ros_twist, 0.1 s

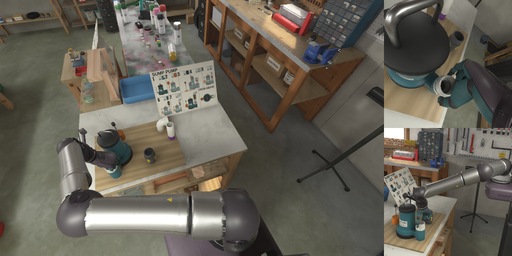R 513 367 967, 8 21 -97, -11 -97 -22, 38, tips 15 11 124, 15 83 125, 6 43 74, -10 40 66, -21 39 60. Base. Camera 12 131 1765, 57 -22 -79, -36 -93 0

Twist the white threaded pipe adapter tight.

twist: {linear: {x: -0.003, y: 0.001, z: 0.007}, angular: {x: 0.05, y: 0.00, z: 1.01}}
gripper: {position: 0.037}
thumb: {thumb_x: 0.000, thumb_y: 0.000, thumb_z: 0.000}
index: {index_x: 0.000, index_y: 0.000, index_z: 0.000}
middle: {middle_x: 0.000, middle_y: 0.000, middle_z: 0.000}
ring: {ring_x: 0.000, ring_y: 0.000, ring_z: 0.000}
little: {little_x: 0.000, little_y: 0.000, little_z: 0.000}
cmd_vel: {linear: {x: 0.000, y: 0.000}, angular: {z: 0.00}}
